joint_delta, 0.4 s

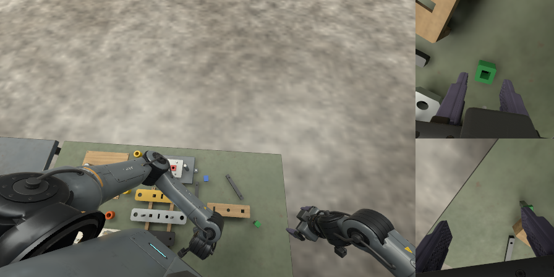R joints 85 58 -120 117 -59 -17 65, 351 -300 212, 0 0 -100, -98 18 0, 94. L joints 28 7 -102 96 -76 -64 142, 85 -24 70, 0 0 -100, -59 -81 0, 46. Torso joints 613. Base. Camera 207 31 940, 30 20 -93, 56 -83 0

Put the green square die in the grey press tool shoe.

L520497438454634532361500 B500500500
